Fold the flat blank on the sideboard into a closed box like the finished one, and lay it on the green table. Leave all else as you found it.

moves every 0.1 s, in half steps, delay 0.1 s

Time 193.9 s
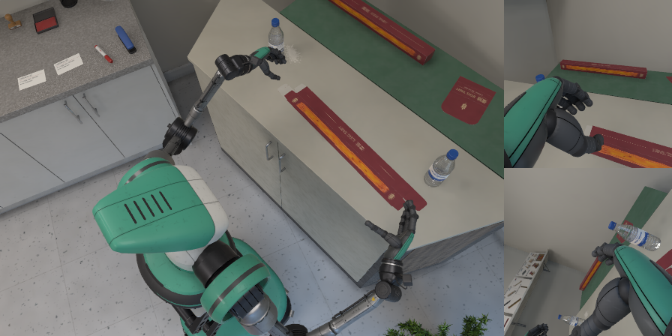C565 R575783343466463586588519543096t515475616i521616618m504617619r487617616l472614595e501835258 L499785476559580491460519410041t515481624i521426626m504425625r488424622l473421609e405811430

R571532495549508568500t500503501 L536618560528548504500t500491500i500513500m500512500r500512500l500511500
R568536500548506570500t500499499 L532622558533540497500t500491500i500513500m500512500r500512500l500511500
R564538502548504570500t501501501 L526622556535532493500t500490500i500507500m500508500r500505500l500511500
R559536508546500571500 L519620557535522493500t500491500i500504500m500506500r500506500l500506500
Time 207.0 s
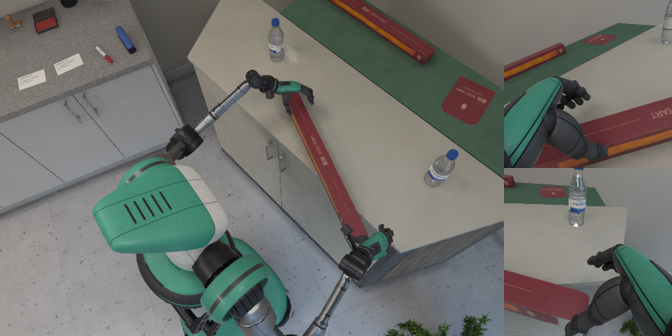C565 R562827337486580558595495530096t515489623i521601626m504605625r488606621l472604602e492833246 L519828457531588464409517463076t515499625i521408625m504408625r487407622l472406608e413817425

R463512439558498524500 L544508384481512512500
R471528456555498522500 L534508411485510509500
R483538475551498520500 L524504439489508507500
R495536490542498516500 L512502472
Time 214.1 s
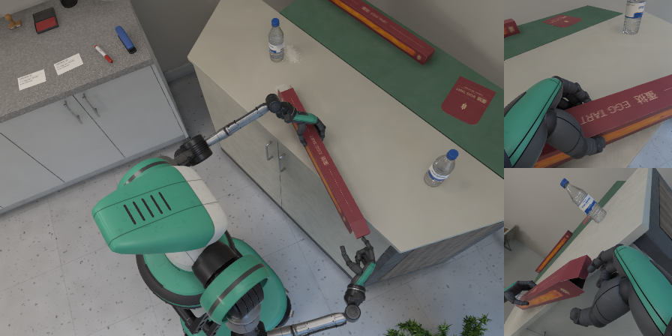C565 R554845337463503593593500537044t515507625i515587626m506544574r490540566l479539560e468845260 L527841435521585451405505468050t516488624i521423625m504424625r488425622l473412609e419821419

R529520525503500502500t500498500
R540510541503500502500
R530504547503500502500
R512500541t500502500i500498500
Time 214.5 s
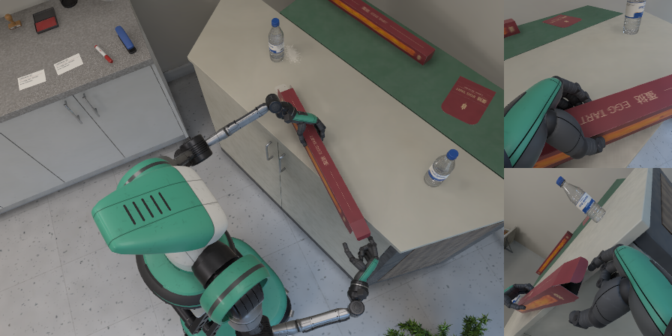C565 R559849341462500593593500538049t515503625i515590626m506544574r490540566l479539560e474846265 L527841435521585451405505468050t516488624i521423625m504424625r488425622l473412609e419821419

R498500534t500508500i500493500
R495498527t500511500i500489500
R495498520t500511500i500489500
R497498512t500510500i500489500e503498492 Lt494481497m501506499
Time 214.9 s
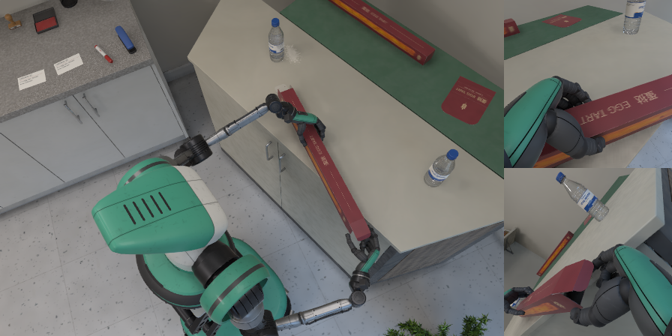C565 R560848349462499593593500538036t515512625i515581626m506544574r490540566l479539560e475847269 L527841435521585451405505468050t516488624i521423625m504424625r488425622l473412609e419821419

R499500509t500509500i500488500e505496489
R499502506t500509500i500487500
R500502504t500510500
R500502504t500510500i500493500
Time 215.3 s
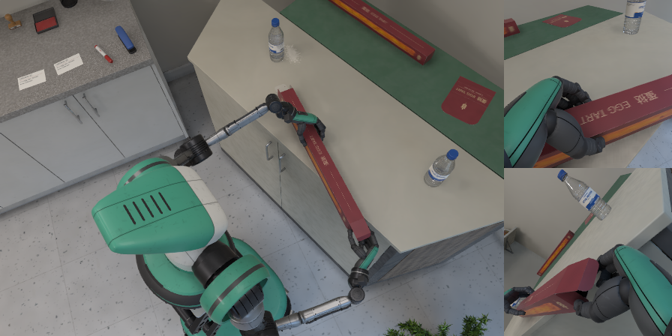C565 R559848350462500593593500538020t515522625i515569626m506544574r490540566l479539560e476846267 L527841435521585451405505468049t516488624i521423625m505424625r488425622l473412609e419821419

Rt501507498i501491497
R501500503t502519494i504477492m500500497r500501498l500500498
Rt503529487i506468485r500500497l500500497
Rt499495502i498507503m500500501r500500501l500500501
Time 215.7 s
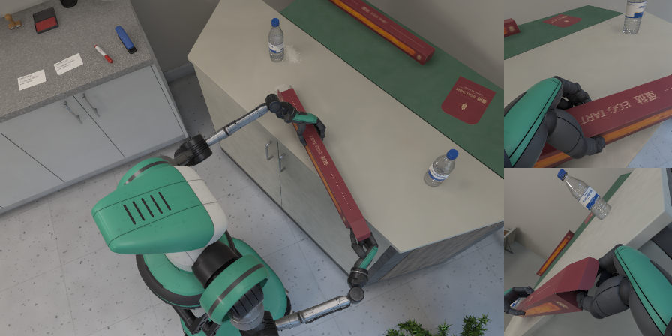C565 R559848351462500593593500538000t516535623i517554623m506544573r490540566l479539559e476847268 L527841435521585451405505468049t516488624i521423625m505424625r488425622l473412609e419821419

Rt499495503i498507505l500500502
Rt500497503
Rt500503501i500497501
Rt500506500i501494499
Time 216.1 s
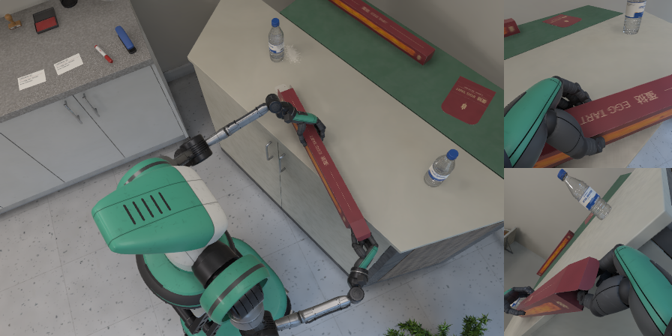C565 R559848351462500593593500538001t515534624i516556626m506544574r490540566l479539560e476847268 L527841435521585451405505468049t516488624i521423625m505424625r488425622l473412609e419821419

Rt500506500
Rt500506500
Rt501507498i501493498r500500499
Rt502520491i504479491m500500497r500500497l500500498
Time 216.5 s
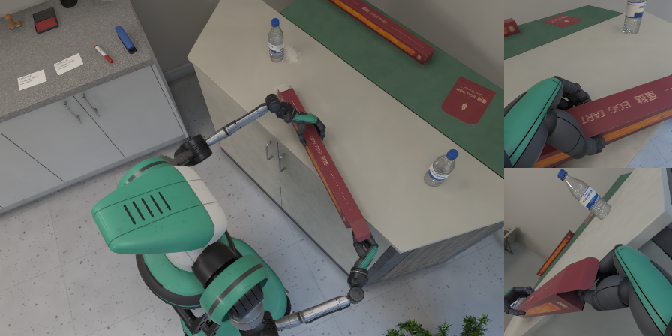C565 R559848351462500593593500538000t515540625i517552626m506544574r490540566l479539560e476847268 L527841435521585451405505468049t516488624i521423625m505424625r488425622l473412609e419821419

Rt504531483i507468482
Rt505534482i507466480m500500497r500500497l501500497
Rm500500497r500500497
Rm500500497r500500497l501501497
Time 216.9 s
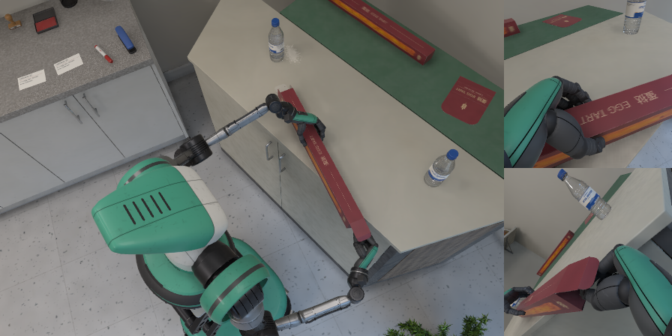C565 R559848351462500593593500538000t512542624i517549625m506544571r490540563l479539557e476847268 L527841435521585451405505468049t516488624i521423625m505424625r488425622l473412609e419821419

Rt506528486i505472484m500500497r500500497
Rt506524489i504476488m501500497r500500497l500500498
Rt507526488i505475486m501500497r500501498l500500498
Rt506525489i504475487m500500497l500501498
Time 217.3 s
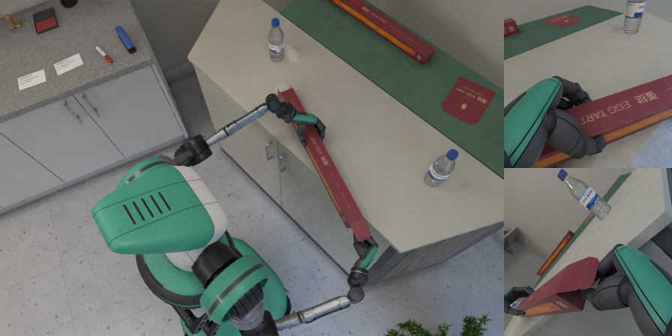C565 R559848351462500593593500538000t512542623i518549625m506544567r491540560l479540554e476847268 L527841435521585451405505468049t516488624i521423625m505424625r488425622l473412609e419821419

Rt506523490i504477489l500501499
R501500503t507530485i506471483m500501499r499501499l500501499
R500500512t503505499i500496499
R498500522t503501500i499501500m500500504r500500503l500499503
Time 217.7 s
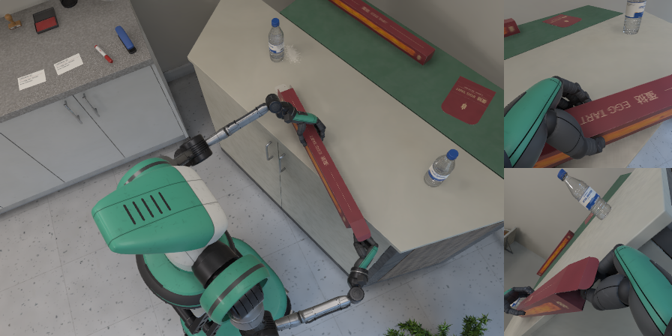C565 R559848351462500593593500538000t511542624i517548625m506544564r490541558l479541552e476847268 L527841435521585451405505468049t516488624i521423625m505424625r488425622l473412609e419821419

R495500527500498500500t505512496i502490496
R492502524t504516494i503485494m500500501r500501500l500500501
R494502517t503514496i502487495m500500497l500501498
R497502512t503510497i499491496r500500497
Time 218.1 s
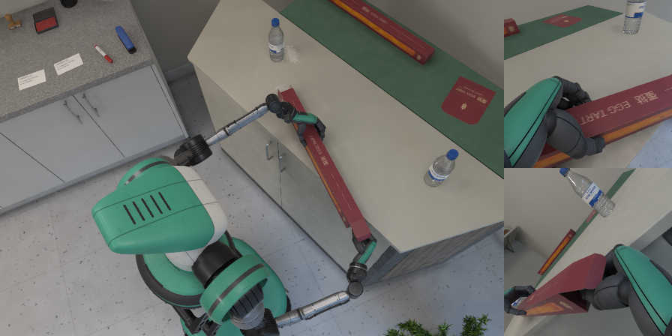C565 R558848355462499592592500538000t513542624i519550625m506544568r490541561l478540555e476847269 L527841435521585451405505468049t516488624i521423625m505424625r488425622l473412609e419821419

Rt502505499i497495498m500500498r500501498l500501498
R501500503t503505499i500495499m500500501r499500500l501500500e505498489
Rm500500502r500500501e504496486
Rt503505499i501495499m500500503r500499502l501499502
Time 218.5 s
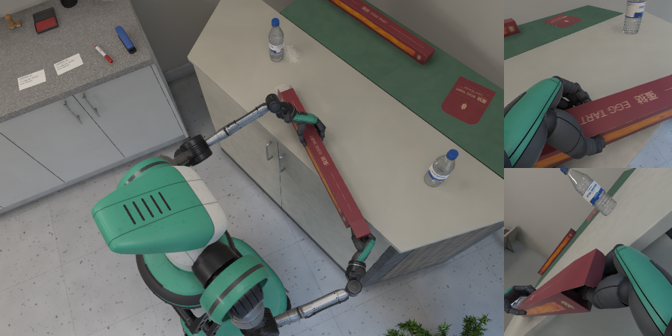C565 R557848356462500592592500538000t512541625i517551626m506544565r490542558l479541553e476847268 L527841435521585451405505468049t516488624i521423625m505424625r488425622l473412609e419821419

Rt503504499i500498499m500500503r500499503l500499503
Ri500497499m500499504r500499504l500499503
Rt503506498i501495498r500500502
Ri501494498m500500501 Lt493482497
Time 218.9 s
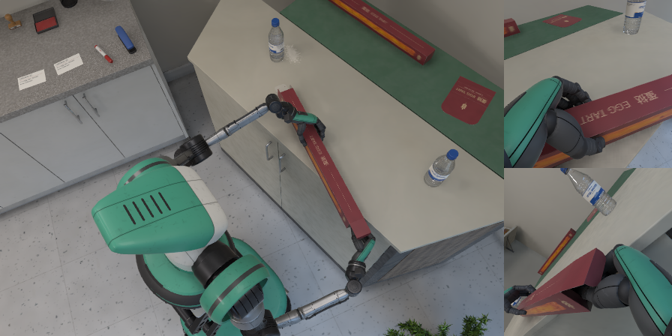C565 R557848356462500592592500538000t512542625i516552626m506543570r490541562l479540556e476847268 L527841435521585451405505468049t516488624i521423625m505424625r488425622l473412609e419821419

Rm500500499r500500499l500500499
Rm500500498
Rr500500499
hold
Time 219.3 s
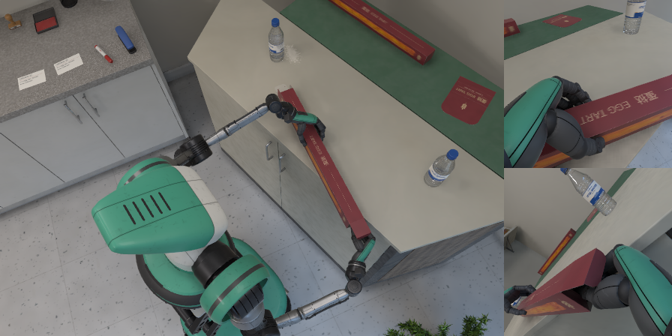C565 R557848356462500592592500538000t513542624i517552626m506543569r490541561l478540555e476847268 L527841435521585451405505468050t516488624i521423625m505424625r488425622l473412609e419821419

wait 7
R502500501
R505500492
R510500480t503505499
R513500471t503499500i500501500m500500501r500500501l501500501
R513500463t503489500i499511500m500500504r500500502l501500502
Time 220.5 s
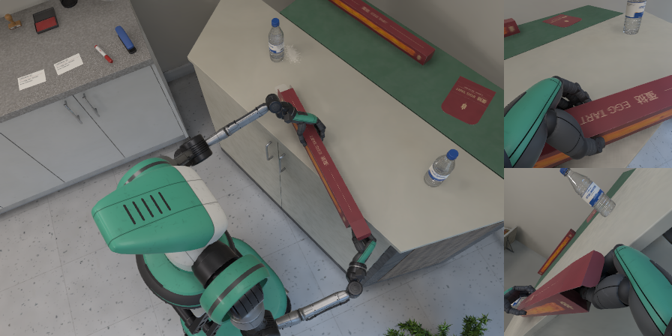C565 R558848354462500592592500538000t513541625i517552626m506543569r490541561l478540555e477846267 L527841435521585451405505468050t516488624i521423625m505424625r488425622l473412609e419821419

R514500443500496500500t502483500i498517500m500500505r500499505l501499503
R512500420500492500500m500500504r500499503
R507496405500486500500r500500502l500500502
R494490407503478499500r500500501
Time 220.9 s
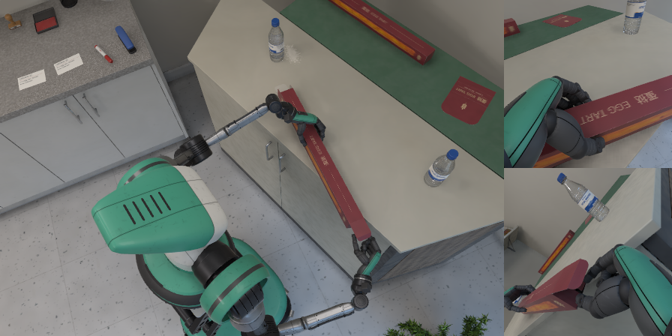C565 R561848340459500591591500541015t515526625i515568626m506543574r490540565l479539558e478844261 L527841435521585451405505468050t516488624i521423625m505424625r488425622l473412609e419821419

R477476427504470500500
R460466447504464500500
R450460462504460500500
R446458466506458501500
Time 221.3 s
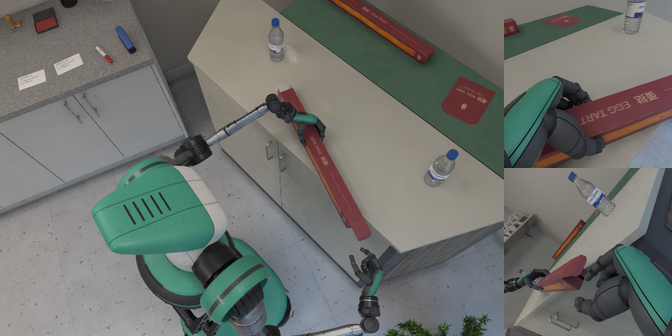C565 R554843325440498580580499560017t515524625i515569626m506543574r490540566l479539559e482840254 L527841435521585451405505468050t516488624i521423625m505424625r488425622l473412609e418821419

R445456468506458501500
R448458470504458500500
R457466478504466500500
R469476485504476500500
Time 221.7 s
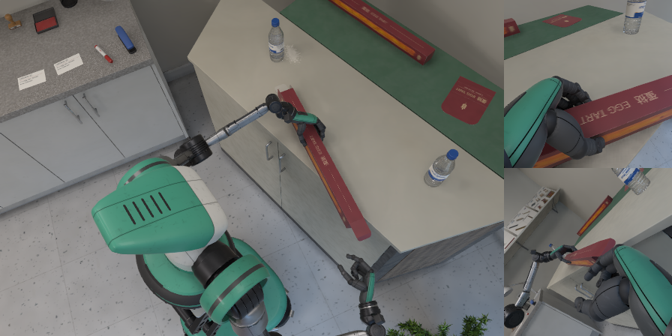C565 R542835317421495561561497579017t515524625i515569626m506543574r490540566l479539559e485837249 L527841435521585451405505468050t516488624i521423625m505424625r488425622l473412609e419821419

R484488492502486501500
hold
hold
R501500503
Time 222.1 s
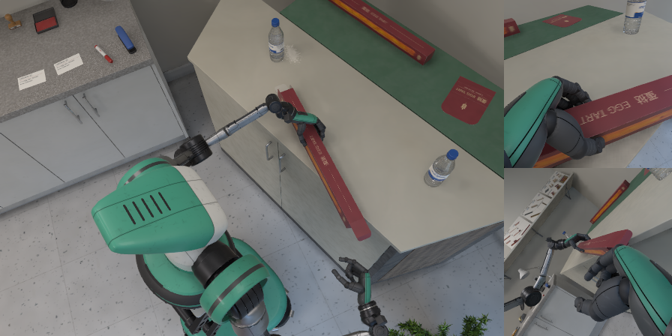C565 R539832315416494554554496584017t515524625i515569626m506543574r490540566l479539559e485837249 L527841435521585451405505468050t516488624i521423625m505424625r488425622l473412609e419821419

Rt506503500i500506500m500500502
Rt530516497i500524499m499502518r500499508l500500502
Rt548536484i504548491m497534547r498512538l499500516
Rt544553467i508560477m497587539r492557553l492525541
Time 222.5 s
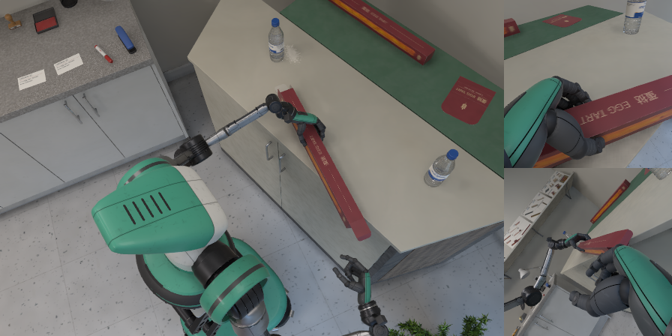C565 R539832315416494554554496584017t546540621i515595624m505548599r490539581l479538565e485837249 L527841435521585451405505468050t516488624i521423625m505424625r488425622l473412609e418821419

Rt516559457i508544477m499603505r493600522l482568534
Rt490546464i508521485m501573479r495588491l480581504
Rt490523481i505507493l486555484
Rt492508494i503505494m501507493l498520486
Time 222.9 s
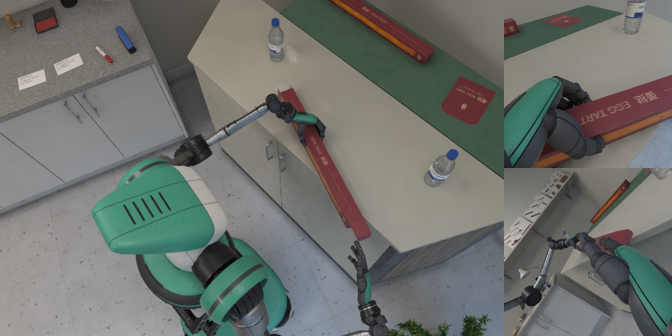C565 R539832315416494554554496584030t562599577i525639602m504650606r483637605l460612595e485837249 L527841435521585451405505468050t516488624i521423625m505424625r488425622l473412609e418821419

Rt495503499r500504496l502505495
R511504509504500500500r500503497
R525512520511500505500i500501499
R529514530511500505500
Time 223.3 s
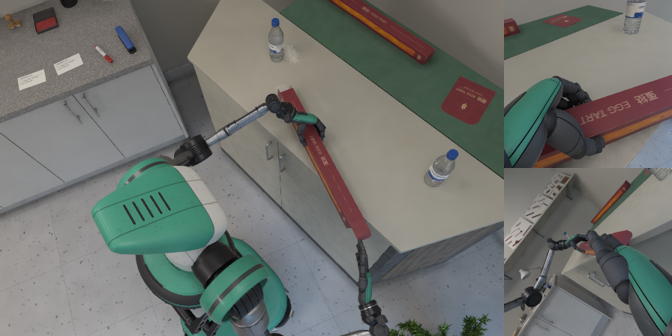C565 R541833317416491553554494584029t556604574i527643597m505653602r483645597l460623585e487838251 L527841435521585451405505468049t516488624i521423625m505424625r488425622l473412609e419821419

R521514530503500502500
R513522525494500499500
R507536519489500495500
R506544513484500492500
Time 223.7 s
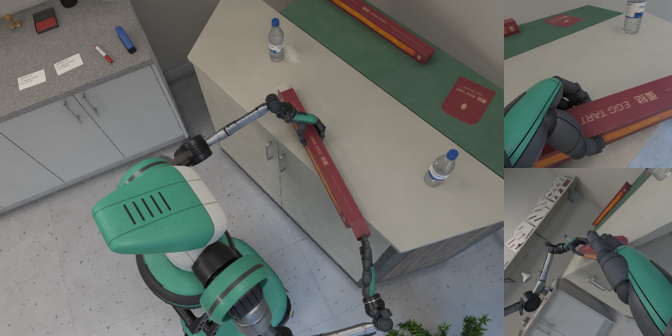C565 R544838322416492553554495584030t556604574i527643597m505653602r483645597l460623585e491838255 L527841435521585451405505468050t516488624i521423625m505424625r488425622l473412609e418821419

R503544511478500491500
R500538512476500490500e507488481
R497534512474500489500
R497526512474500489500
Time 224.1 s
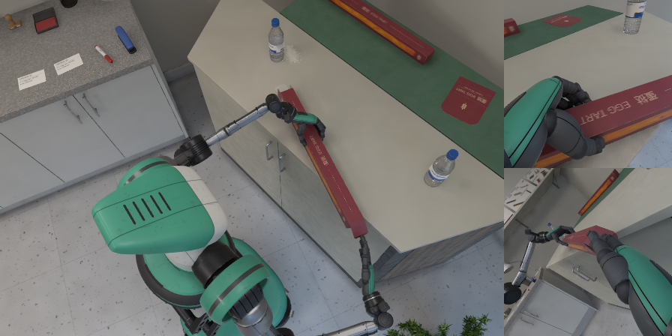C565 R544846324415505553553503585030t556604574i527643597m505653602r483645597l460623585e493837253 L527841435521585451405505468050t516488624i521423625m505424625r488425622l473412609e418821419

R496518514478500491500
R496510514485500493500
R496506514490500496500
R497502512
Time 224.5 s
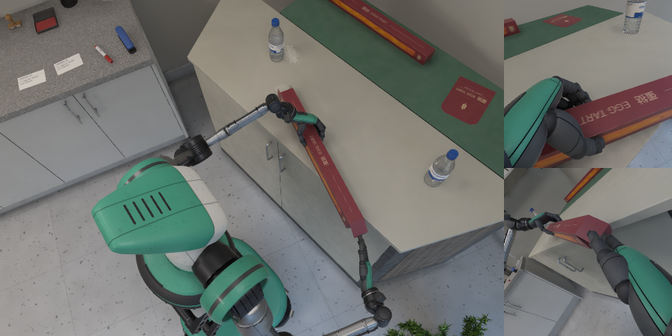C565 R543850326416517552554512583030t556604574i526643597m505653602r483645597l460623585e493835250 L527841435521585451405505468050t516488624i521423625m505424625r488425622l473412609e419821419

R496502514502500501500
R495502516506500501500
R495500516506500501500
R495496516503500502500
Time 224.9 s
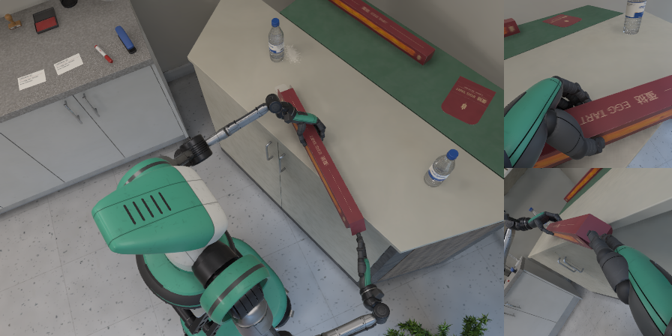C565 R542850329416516552554510584030t556604574i526643597m505653602r483645597l460623585e492836251 L527841435521585451405505468050t516488624i521423625m505424625r488425622l473412609e419821419

R496494514503500502500
R498494511
R499494509
R499494509
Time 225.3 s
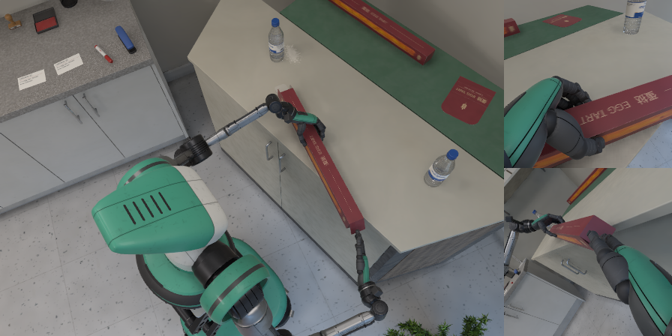C565 R541849331416514552553510584030t556604574i526643597m505653602r483645597l460623585e492836252 L527841435521585451405505468050t516488624i521423625m505424625r488425622l473412609e419821419

R498496511m500501499
R497500512
R496502514m502501498
R496506514
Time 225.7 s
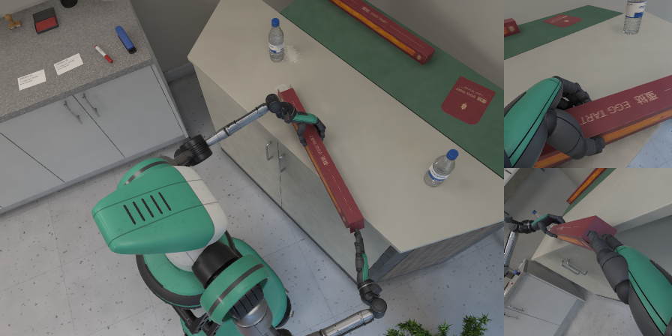C565 R540849333416514552554510584030t556604574i526643597m502654602r483645597l460623585e492837253 L527841435521585451405505468050t516488624i521423625m505424625r488425622l473412609e419821419

R494510513498500499500
R494512513m503500499
R497508512497500498500m503500500
R497506512m501500501
